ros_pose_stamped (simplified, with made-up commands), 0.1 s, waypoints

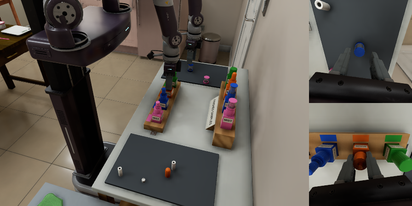R 350 46 80, -1 -1 -100, -18 98 -1, 28. L 406 338 69, 0 0 -100, 18 98 0, 47. Base. Camera 524 -780 646, -22 75 -62, 96 29 1
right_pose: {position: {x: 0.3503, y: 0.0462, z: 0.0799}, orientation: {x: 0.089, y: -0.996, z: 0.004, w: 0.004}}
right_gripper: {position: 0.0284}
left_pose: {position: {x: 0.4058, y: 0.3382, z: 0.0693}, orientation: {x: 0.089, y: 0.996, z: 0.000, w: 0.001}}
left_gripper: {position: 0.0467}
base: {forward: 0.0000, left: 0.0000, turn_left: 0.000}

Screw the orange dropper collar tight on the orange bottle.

right_pose: {position: {x: 0.3506, y: 0.0460, z: 0.0792}, orientation: {x: -0.349, y: -0.937, z: 0.002, w: 0.003}}
right_gripper: {position: 0.0195}
left_pose: {position: {x: 0.4056, y: 0.3382, z: 0.0692}, orientation: {x: 0.092, y: 0.996, z: 0.000, w: 0.001}}
base: {forward: -0.0005, left: -0.0001, turn_left: 0.000}
